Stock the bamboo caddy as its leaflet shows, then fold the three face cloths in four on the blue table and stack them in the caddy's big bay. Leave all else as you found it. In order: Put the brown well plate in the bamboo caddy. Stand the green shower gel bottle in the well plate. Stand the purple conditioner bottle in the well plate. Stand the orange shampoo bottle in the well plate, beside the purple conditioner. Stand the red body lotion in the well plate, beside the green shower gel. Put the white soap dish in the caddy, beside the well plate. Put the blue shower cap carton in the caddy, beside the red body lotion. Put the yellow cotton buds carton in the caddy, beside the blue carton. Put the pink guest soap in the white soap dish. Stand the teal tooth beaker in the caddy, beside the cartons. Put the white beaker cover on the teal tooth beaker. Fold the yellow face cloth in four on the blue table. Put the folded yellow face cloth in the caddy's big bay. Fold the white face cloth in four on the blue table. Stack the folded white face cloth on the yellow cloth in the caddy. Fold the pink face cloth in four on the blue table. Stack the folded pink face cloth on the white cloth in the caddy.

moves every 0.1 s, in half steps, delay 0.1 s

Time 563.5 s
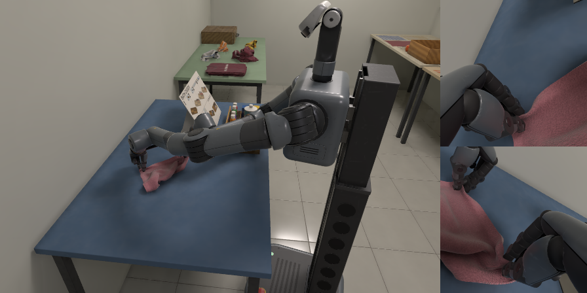C531 R456685537495600504417493556000t517538624i524555626m506552624r486542556e556648568 L410693520501600498548498412000t516463625i524446626m506447626r487460564e483617443

R501494502499500498500 L499498498502498499500r500500497
R506484504498500496500 L501484497503496501500r500500497
R509472505499498498500 L502466495506494504500m500515492r500500497
R512464508501496502500 L505450491510492507500
R515456509502496505500e510490522 L511440480511486506500r500499498
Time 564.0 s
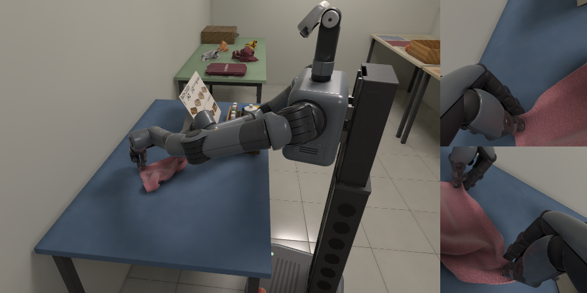C531 R457682537496600503417495556000t517538624i524555626m506552624r486542556e556648569 L410689520499600500551500414000t516463625i524446626m506447625r487460560e482615437

R516448511506496508500e511488526 L516434471511480506500
R513440514507492510500e511486526 L521426464512478508500r500499499
R511432515507490510500e512486527 L528420459510480509500r500499499
R511424515507490510500e508482527 L533416457510480509500r500499499
R511422515505490511500e506480528 L539414459510480509500r500499499
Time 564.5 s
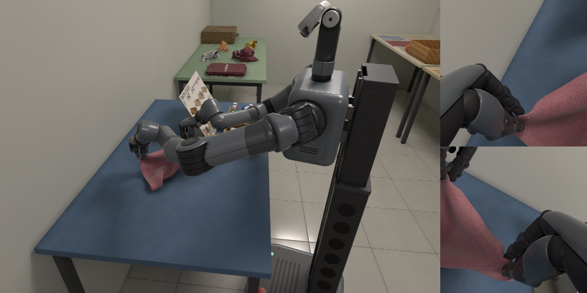C531 R460667541488599507415486550000t517538624i524555626m506552624r486542556e560645575 L415670512491599509564513424000t516463625i524446626m506447626r487459558e482609414

R509420516506490513500 L540416462510482509500r500499499
R508420514507490512500 L542416466510482509500
R505418511507490510500 L543416468509480509500
R504418509505488511500 L544416470507480510500
R503422507506486513500e501474522 L544416472507480510500e520470461
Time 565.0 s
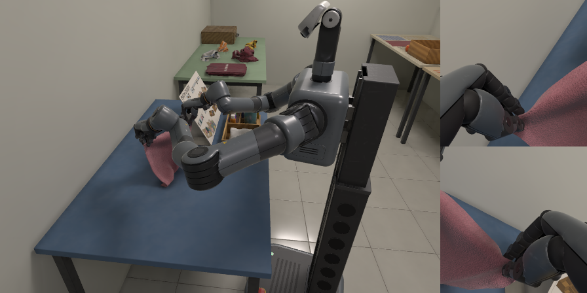C531 R462645544476596511413474541000t518538624i524555626m506552624r486542556e560639582 L426647503479596517574527439000t516463624i524446626m506447626r486457556e488605395

R501424508506486513500e501472522 L545416473507480510500e518466466
R501430508503488512500e498476516 L544424476507482510500
R501438506502490510500e497480512 L541432480506484508500
R499448503503492507500 L534442483503486507500
R498456501503492507500 L527452486502488505500
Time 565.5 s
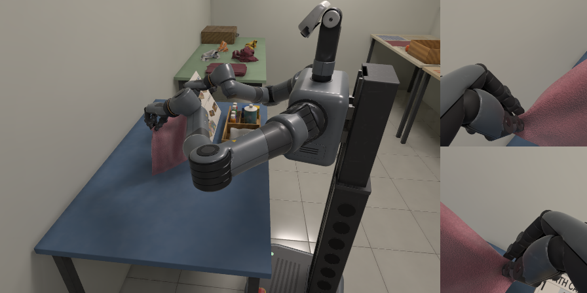C531 R462624546464593511412462528000t518538624i524556626m506552624r486542556e560632587 L439624496466592519581539456000t515462624i524446626m506446626r486457556e494596386

R499472503 L516470493502492504500
hold
L500498500
hold
hold
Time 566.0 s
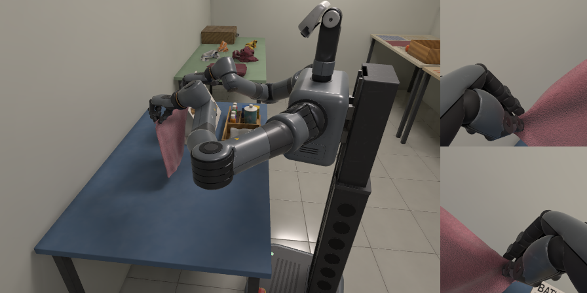C531 R461619547461592511412460526000t518538624i524556626m506552624r486542556e559631587 L442619494463591518582541460000t515462624i524446626m506446626r486457556e494595385

hold
hold
hold
hold
hold
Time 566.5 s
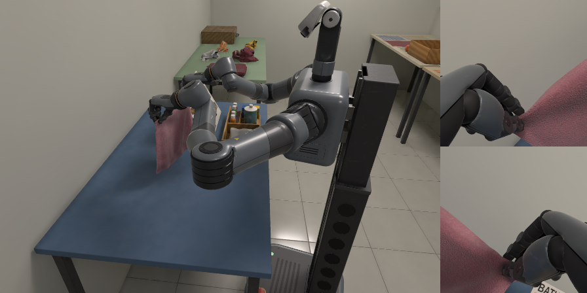C531 R461619547461592511412460526000t518538624i524556626m506552624r486542556e559631587 L442619494463591518582541460000t515462624i524446626m506446626r486457556e494595385

hold
hold
hold
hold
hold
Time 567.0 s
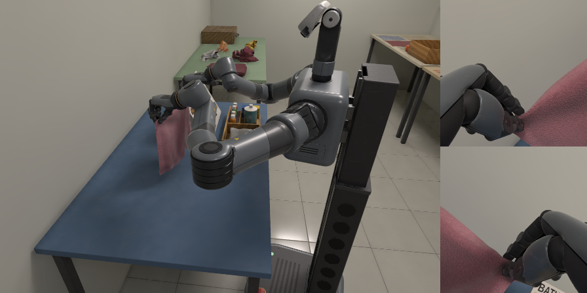C531 R461619547461592511412460526000t518538624i524556626m506552624r486542556e559631587 L442619494463591518582541460000t515462624i524446626m506446626r486457556e494595385

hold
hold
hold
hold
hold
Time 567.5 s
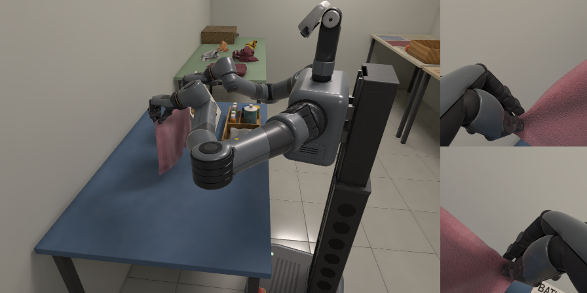C531 R461619547461592511412460526000t518538624i524556626m506552624r486542556e559631587 L442619494463591518582541460000t515462624i524446626m506446626r486457556e494595385

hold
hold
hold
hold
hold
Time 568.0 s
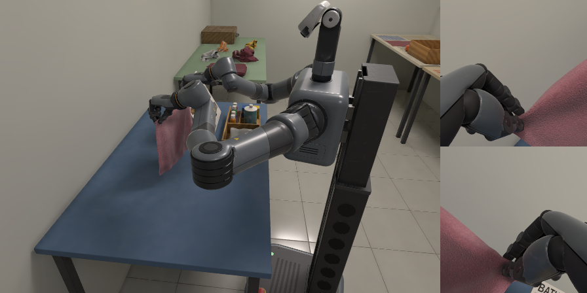C531 R461619547461592511412460526000t518538624i524556626m506552624r486542556e559631587 L442619494463591518582541460000t515462624i524446626m506446626r486457556e494595385

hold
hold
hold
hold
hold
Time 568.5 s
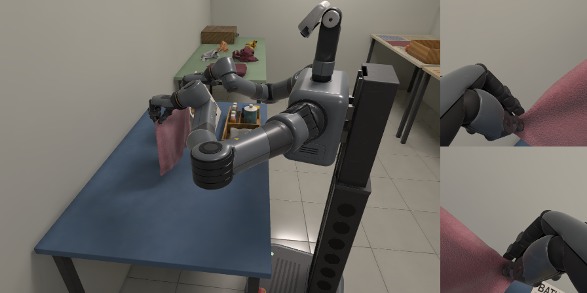C531 R461619547461592511412460526000t518538624i524556626m506552624r486542556e559631587 L442619494463591518582541460000t515462624i524446626m506446626r486457556e494595385

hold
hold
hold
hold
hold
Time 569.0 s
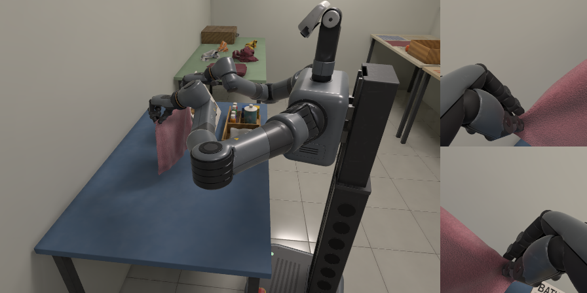C531 R461619547461592511412460526000t518538624i524556626m506552624r486542556e559631587 L442619494463591518582541460000t515462624i524446626m506446626r486457556e494595385

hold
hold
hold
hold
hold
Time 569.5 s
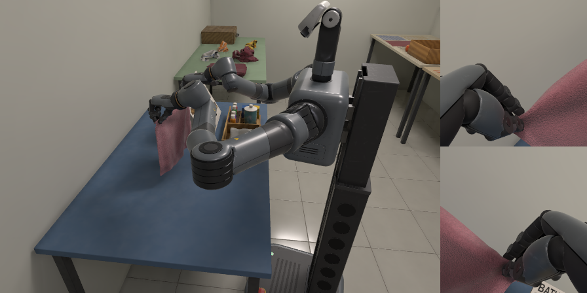C531 R461619547461592511412460526000t518538624i524556626m506552624r486542556e559631587 L442619494463591518582541460000t515462624i524446626m506446626r486457556e494595385

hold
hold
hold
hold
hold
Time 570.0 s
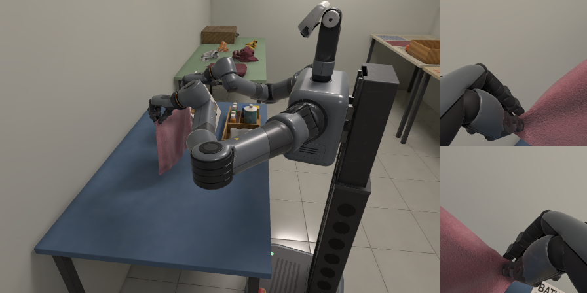C531 R461619547461592511412460526000t518538624i524556626m506552624r486542556e559631587 L442619494463591518582541460000t515462624i524446626m506446626r486457556e494595385

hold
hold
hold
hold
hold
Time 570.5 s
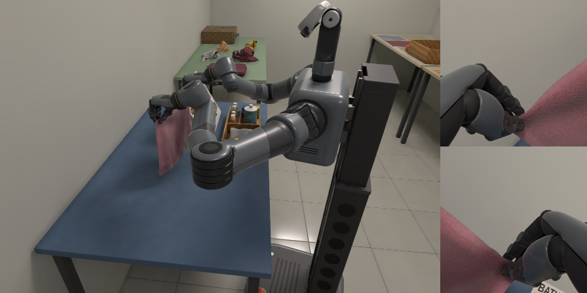C531 R461619547461592511412460526000t518538624i524556626m506552624r486542556e559631587 L442619494463591518582541460000t515462624i524446626m506446626r486457556e494595385

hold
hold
B499500501
B492500505
B480500513
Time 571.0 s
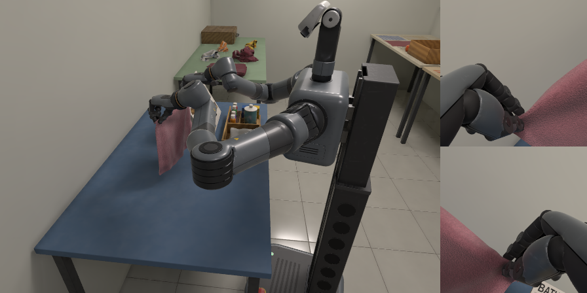C531 R461619546461592511412460526000t518538624i524556626m506552624r486542556e559631587 L442619494463591518582541460000t515462624i524446626m506446626r486457556e494595385

B467499522
R509492492 B455499531
L510492492 B446498535
B440498538
B438498539
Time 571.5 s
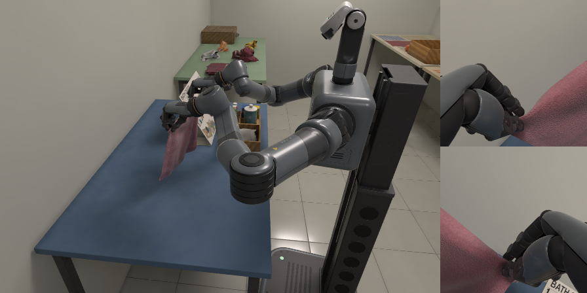C531 R474619529461592508410460518000t518538624i524556626m506552624r486542556e568631578 L458619475462591515585541467000t515462624i524446626m506446626r486457556e520595371

B440498537
L501500502 B444498535
B450498531
B460499524
R496502503 B472499516
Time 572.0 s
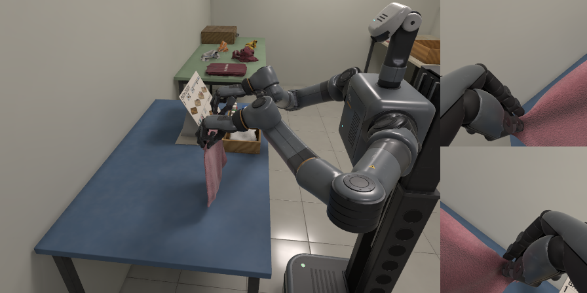C531 R498618502460591503409460505000t518538624i524556626m506552624r486542556e583631564 L490618447460591510589542479000t515462624i524446626m506446626r486457556e565595353

R495504505 L493504505 B486500507
hold
hold
hold
R502498500
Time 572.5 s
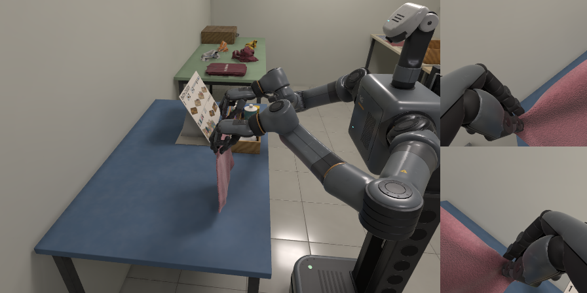C531 R503619497460592501408460503000t518538624i524556626m506551624r486542556e588631562 L497619442460591508589541482000t515462624i524446626m506446626r486457556e576595350

hold
hold
hold
hold
R508512499500500498500 L508512499500500498500
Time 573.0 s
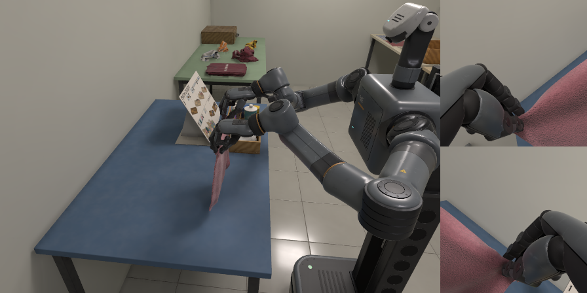C531 R503619498460592501408460503000t518538624i524556626m506551624r486542556e588631562 L497619442460591508589541482000t515462624i524446626m506446626r486457556e575595350

R518526499499500494500 L518526497499500494500
R518542499500502490500 L520542497498498490500
R510554500500502490500 L514554498498498488500
R490562502500500490500 L492562501498500490500
R470562503499500492500 L470562503499500492500
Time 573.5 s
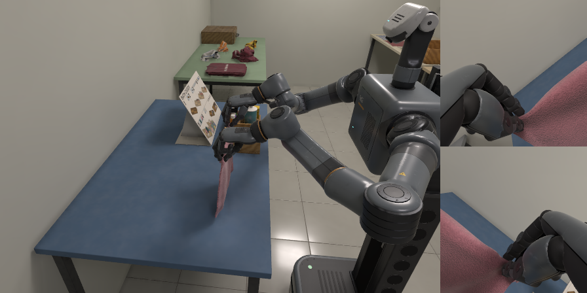C531 R507627497465594502406465504000t518538624i524556626m506551624r486542556e591634562 L501627441465593507592535482000t515462624i524446626m506446626r486457556e576597349

R454558503499500494500 L454558505497500494500
R444552505499500494500 L444552507499500494500e474520525
R442550505499500494500 L442550507499500494500e474520527
R442550505499500496500 L442548505499500496500e476526528
R442546505500498498500 L442548505500500498500e477526530
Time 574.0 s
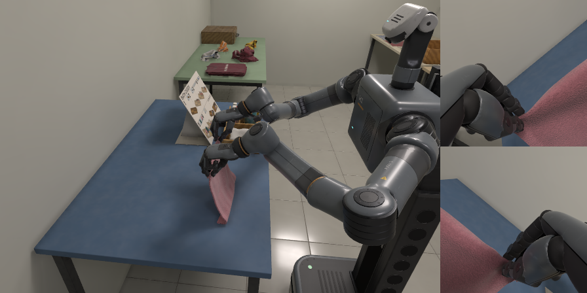C531 R493645499473596501404473504000t518538624i524556626m506551624r486542556e589637558 L488644443472596505594528481000t515462624i524446626m506446626r486457556e569606357

R440546506500498498500 L440546506500500498500
R440546506499500496500 L438544508500500498500
R438544506 L437542508500500498500
R438542504500500498500e473490474 L436544506499500496500
R438542504500500498500e471488472 L438544506
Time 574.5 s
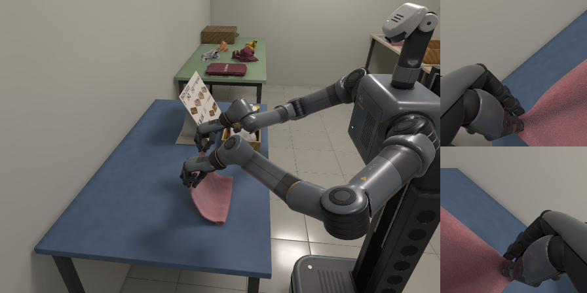C531 R479656501476597501403476504000t518538624i524556626m506551624r486542556e585636553 L473656444475597505595526481000t515462624i524446626m506446626r486457556e563611365

R438544506500500498500 L438542508500500498500
R438546506 L438542508
R438544504500500500500 L438542508
R440542504500500498500 L440542508500500500500
R444540503 L444538505500500498500e479506560
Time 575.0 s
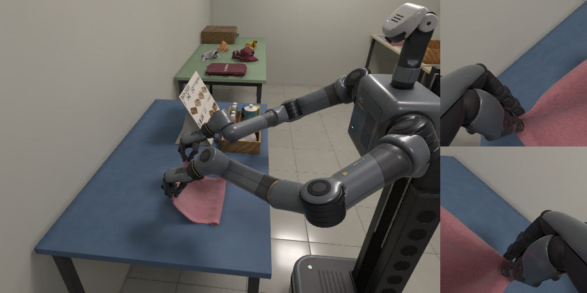C531 R462669503478598501402478504000t518538624i524556626m506551624r486542556e576633543 L456668446478597504595523481000t515462624i524446626m506446626r486457556e557616379

R450534504 L448534504e481502560
R458528503500498500500 L456526505
R468522501 L468520505500500500500
R482510499500500500500 L482510503
hold
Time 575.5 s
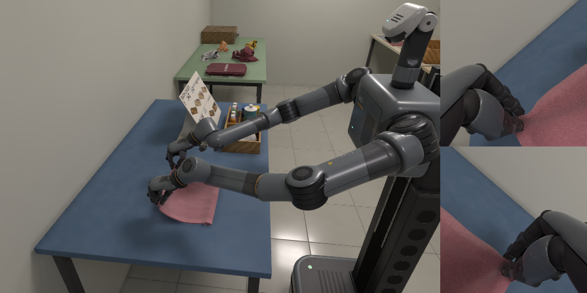C531 R450678504480598501402480503000t518538624i524556626m506551624r486542556e569628529 L444677448479598504596521481000t515462624i524446626m506446626r486457556e552618394

hold
hold
hold
hold
hold
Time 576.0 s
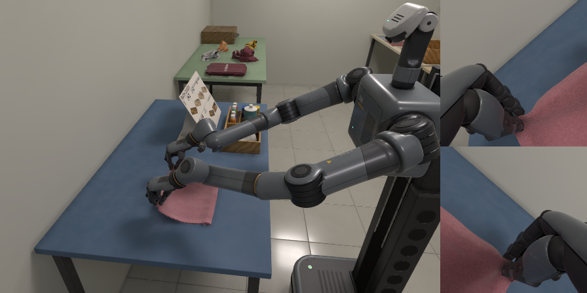C531 R449678504480598501402480504000t518538624i524556626m506551624r486542556e568628528 L443677448479598504596521481000t515462624i524446626m506446626r486457556e552618395

L500500500
hold
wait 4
R512488500 L512488500
R524476498 L524476498
R532466499498500502500 L534468495
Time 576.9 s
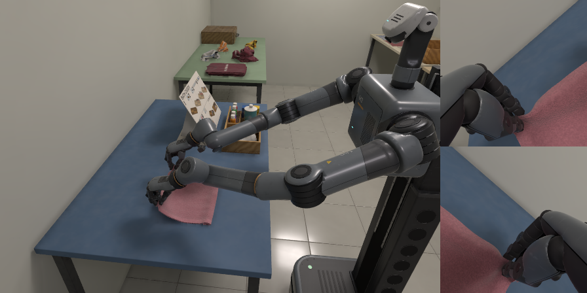C531 R450677504480598501402480504000t518538624i524556626m506551624r486542556e569628529 L443677448479598504596521481000t515462624i524446626m506446626r486457556e552618394

R540460497 L540462496
R548456496 L546456495502500502500
R552450496500500500500e524506549 L552450494
R558444495e524502549 L560446492500500500500
R564440494500500502500e526504546 L566442493
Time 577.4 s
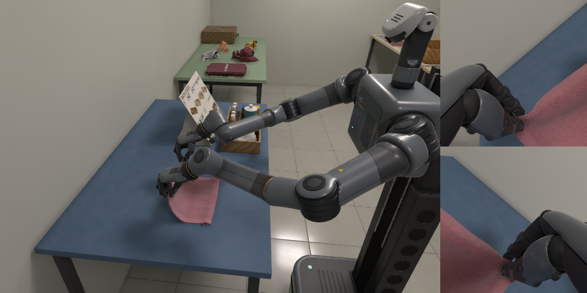C531 R462665502478598501402478504000t518538624i524556626m506551624r486542556e577632545 L456664446477597505595523481000t515462624i524446626m506446626r486457556e557614376

R566440495 L568440493500500500500
R566440495 L568440493e522466450
R566440493 L568442493500500500500
R568442493502500500500 L565442491
R568442493 L567444491
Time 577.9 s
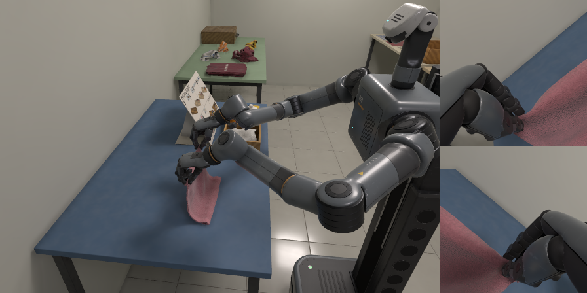C531 R480649500477597501403477504000t518538624i524556626m506552624r486542556e584633555 L474648445476597505595525481000t515462624i524446626m506446626r486457556e564606363

R568442493500500500500 L570444493500500500500
R568442493 L568446493
R566446493500500500500e509490519 L566448493e525464469
R560452494 L560454494500500500500
R554458495 L554456493
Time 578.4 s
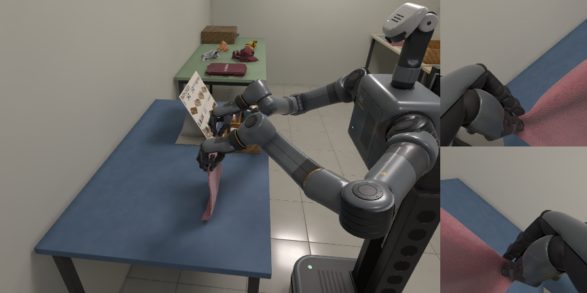C531 R497635499475597501403475504000t518538624i524556626m506552624r486542556e587633559 L491635443475597505595525482000t515462624i524446626m506446626r486457556e570600355

R546464495500498500500 L546464495
R538470496 L538470496
R530478497502500500500 L532478497498500500500
R522484498 L524482496
R512490498 L512490498
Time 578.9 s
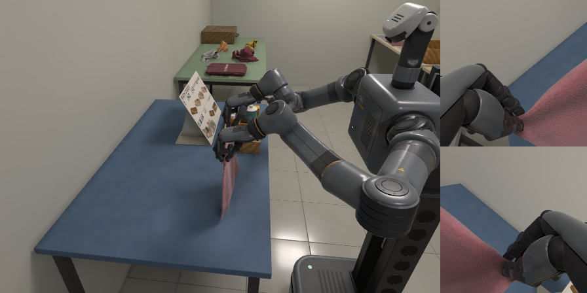C531 R509626497475597501403475504000t518538624i524556626m506552624r486542556e588632561 L503626441474596505595526481000t515462624i524446626m506446626r486457556e575594350

hold
hold
hold
hold
hold
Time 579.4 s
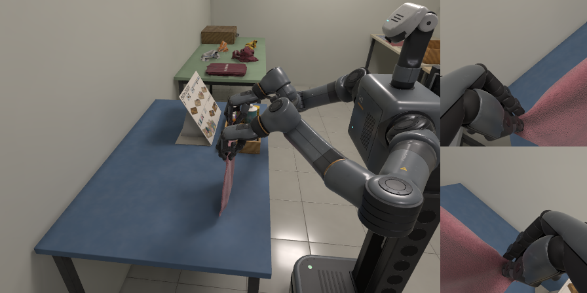C531 R510625497475597501403475504000t518538624i524556626m506552624r486542556e588631561 L504625441474596505595526481000t515462624i524446626m506446626r486457556e575593350

hold
hold
hold
hold
hold
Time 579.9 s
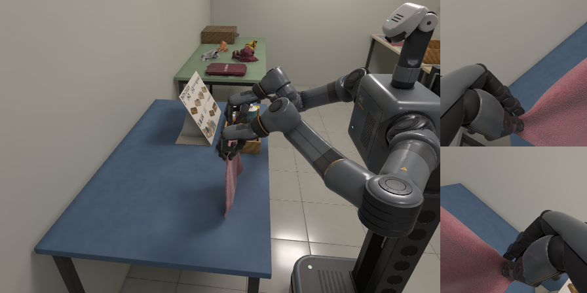C531 R510625497475597501403475504000t518538624i524556626m506552624r486542556e588631561 L504625441474596505595526481000t515462624i524446626m506446626r486457556e575593350

R498500500 L498502500
R488508502 L488510500
R476520502 L476520502
R464528504 L464526504
R456528505 L454528505
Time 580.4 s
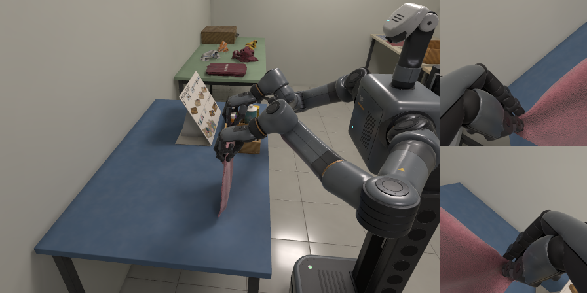C531 R507627497475597502403475504000t518538624i524556626m506552624r486542556e588632561 L502627441474597505595526481000t515462624i524446626m506446626r486457556e574595351

R450526504 L450524504e481512517
R446522505498500498500 L448522504500500498500
R446522505 L446520507
R448524504 L446524507502500498500
R448526504500500500500 L448524506
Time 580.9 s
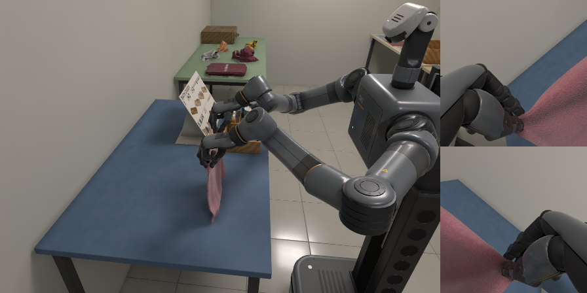C531 R492634499476597501403476504000t518538624i524556626m506552624r486542556e584631557 L487634443476597504595525481000t515462624i524446626m506446626r486457556e567600358

R450528506500500498500e486492490 L450528504500500500500
R452532506 L452532504
R454534503 L454532505500500500500
R454536503500500500500 L454534505
R454536505 L454536505500500500500
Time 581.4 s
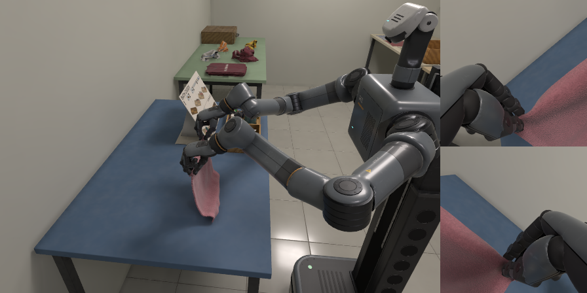C531 R479643500478598501403478504000t518538624i524556626m506552624r486542556e580630553 L473643445477597505595523481000t515462624i524446626m506446626r486457556e562605365

R456538505 L456538505e484512527
R458540503 L458538505
R460540503 L460538504
R460540504500500500500 L460540504
R462542504 L460542504
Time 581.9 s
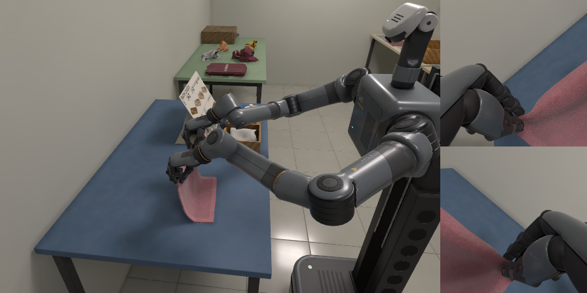C531 R468653502478598501403478504000t518538624i524556626m506552624r486542556e577631548 L463652446478597504595523481000t515462624i524446626m506446626r486457556e558608372

R462544502 L460544504
R462544502 L462542504
R462544502 L462542504
R464544504498500502500 L462542504
R464544504 L464544504500500502500
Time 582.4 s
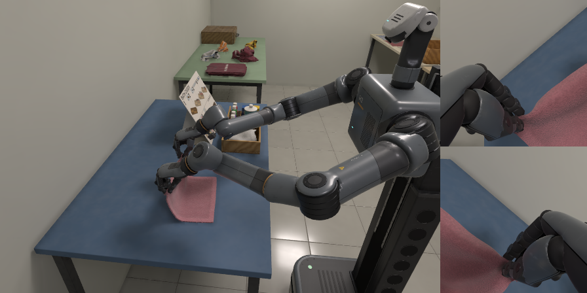C531 R458665503479598501402479504000t518538624i524556626m506552624r486542556e573630540 L452664447478597504595523481000t515462624i524446626m506446626r486457556e555614382

R466544504501500504500 L466542504
R468542501 L468540503
R474534500 L474534504501500504500
R480526501 L480526503
R490514502 L490514500
